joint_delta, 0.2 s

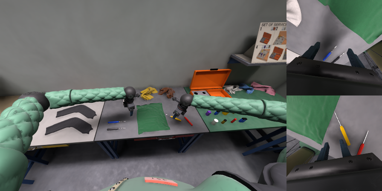R joints 61 68 -89 123 68 -66 17, 574 -319 894, 5 14 -99, 65 -76 -7, 35. L joints 71 35 -94 112 67 -89 13, 649 69 921, 2 13 -99, -92 -39 -7, 89. Torso joints 819. Base. Head -5 44. Camera 145 -11 1582, 71 -6 -70, -9 -100 0

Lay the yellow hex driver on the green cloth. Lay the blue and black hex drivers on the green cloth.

R508489493482500481451500 L499554482538492542421504
